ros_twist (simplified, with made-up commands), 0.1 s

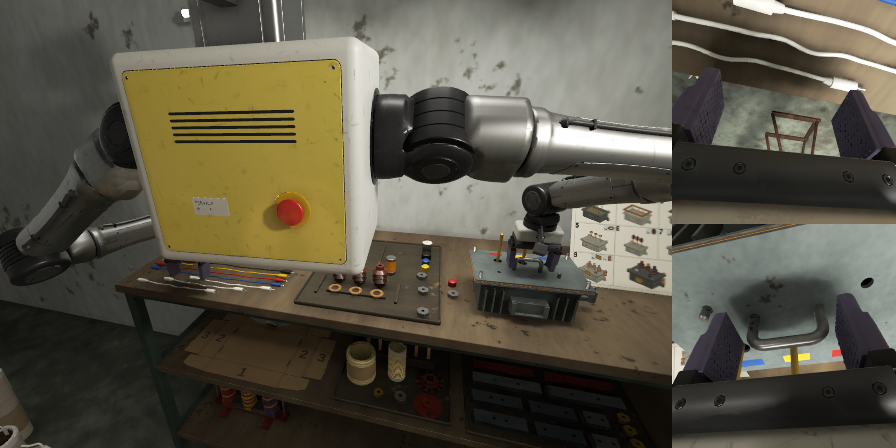R 381 -503 140, 8 0 -100, 5 100 1, 80. L 311 441 60, 0 0 -100, 0 -100 0, 94. Base. Camera -451 -207 573, 90 22 -38, 22 -97 -4

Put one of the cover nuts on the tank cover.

right_twist: {linear: {x: 0.006, y: 0.055, z: 0.176}, angular: {x: -0.08, y: 0.04, z: 0.35}}
right_gripper: {position: 0.080}
left_twist: {linear: {x: 0.000, y: 0.000, z: 0.000}, angular: {x: 0.00, y: 0.00, z: 0.00}}
left_gripper: {position: 0.094}
cmd_vel: {linear: {x: 0.000, y: 0.000}, angular: {z: 0.00}}
